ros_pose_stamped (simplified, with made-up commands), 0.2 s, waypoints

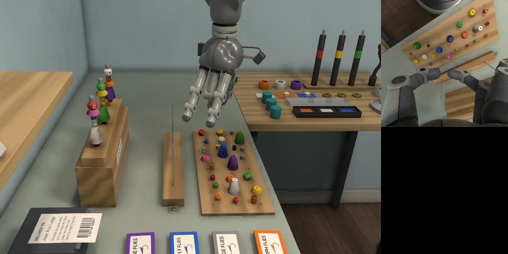R 552 -22 161, 0 0 -100, 18 98 0, 14, tips 0 -20 158, 30 122 159, 0 17 160, -30 122 159. Camera 370 827 538, 26 -85 -45, -95 -30 2
pose: {position: {x: 0.5520, y: -0.0221, z: 0.1611}, orientation: {x: -0.090, y: -0.996, z: 0.001, w: 0.001}}
gripper: {position: 0.0138}
thumb: {thumb_x: 0.0000, thumb_y: -0.0201, thumb_z: 0.1576}
index: {index_x: 0.0303, index_y: 0.1224, index_z: 0.1591}
middle: {middle_x: 0.0000, middle_y: 0.0170, middle_z: 0.1595}
ring: {ring_x: -0.0303, ring_y: 0.1224, ring_z: 0.1591}

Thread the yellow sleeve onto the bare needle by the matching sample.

pose: {position: {x: 0.5533, y: -0.0320, z: 0.1560}, orientation: {x: -0.282, y: -0.959, z: 0.001, w: 0.001}}
gripper: {position: 0.0144}
thumb: {thumb_x: 0.0000, thumb_y: -0.0198, thumb_z: 0.1574}
index: {index_x: 0.0303, index_y: 0.1264, index_z: 0.1551}
middle: {middle_x: 0.0000, middle_y: 0.0174, middle_z: 0.1597}
ring: {ring_x: -0.0303, ring_y: 0.1264, ring_z: 0.1551}
